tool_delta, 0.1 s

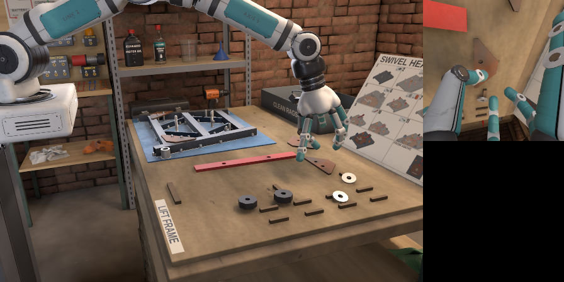R 286 319 860, 28 96 -6, 83 -27 -50, 41, tips 0 -29 147, 113 -37 129, 16 23 146, -17 23 147, -113 -37 129. Base. Camera 394, -1 33 94, 100 4 0

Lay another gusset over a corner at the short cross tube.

R498498499504499532521t500488500i500500500m508510500r493510500l501500500 B500500500
